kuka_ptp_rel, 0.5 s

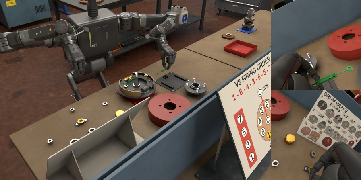R joints 135 69 -101 129 84 -83 61, 418 -261 1041, 0 0 -100, 100 -2 0, 0, tips 14 39 123, 17 51 125, 6 44 68, -10 41 61, -21 40 55. L joints 90 68 -81 130 46 -66 82, 496 220 938, 24 -23 -94, -97 -15 -21, 0, tips 15 -37 124, 16 -59 125, 7 -44 67, -10 -41 59, -22 -41 54. Torso joints 214. Base. Camera 1410 -585 1639, -69 44 -58, 55 83 -3

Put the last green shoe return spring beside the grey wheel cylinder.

R: PTP_REL {A1 0.10, A2 -0.02, A3 0.07, A4 -0.03, A5 0.10, A6 -0.08, A7 -0.03}
L: PTP_REL {A1 3.08, A2 -21.48, A3 -2.36, A4 -4.21, A5 -3.88, A6 -13.30, A7 11.63}
L: GRIP(0.5)
